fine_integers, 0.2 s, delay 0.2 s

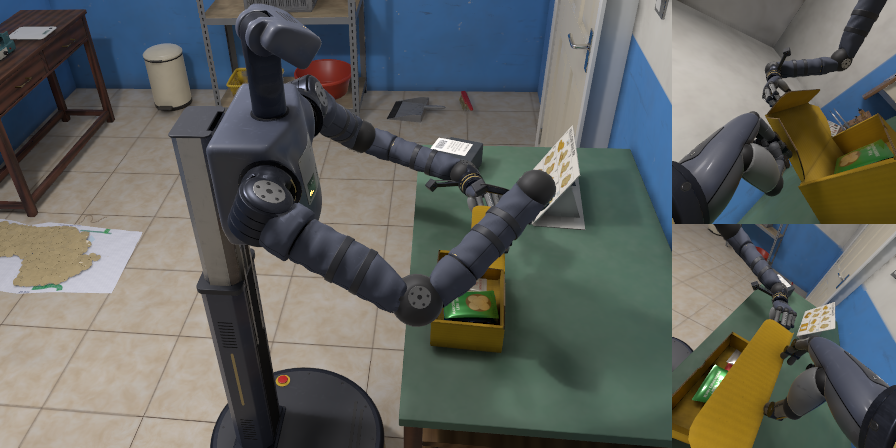R 548 -17 1068, -10 0 -99, 6 100 0, 71, tips 16 3 125, 24 90 125, 6 88 125, -10 40 65, -21 39 59. L 523 144 966, 27 -80 -53, -17 51 -85, 0, tips 21 -44 80, 17 -47 124, 6 -44 74, -10 -40 66, -22 -39 60. Base. Camera 382 -1200 1987, -14 79 -60, 99 13 -6
54816,-1694,106827,-915,-30394,-21,7129,1642,267,12475,2420,9029,12541,620,8764,12529,-981,4008,6473,-2139,3898,5851,52341,14354,96601,-4226,25839,-14262,0,2121,-4429,8036,1724,-4737,12439,563,-4408,7414,-1014,-4026,6584,-2190,-3859,6007,0,0,0

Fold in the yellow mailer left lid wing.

54970,-1829,105987,-903,-30368,-25,6572,1512,491,12438,2396,8914,12539,619,8879,12556,-976,4051,6530,-2106,3898,5894,51151,9664,96460,-7919,23766,-13193,0,2072,-4369,8013,1655,-4832,12475,561,-4408,7423,-1016,-4025,6579,-2188,-3808,6048,-4,2,-4
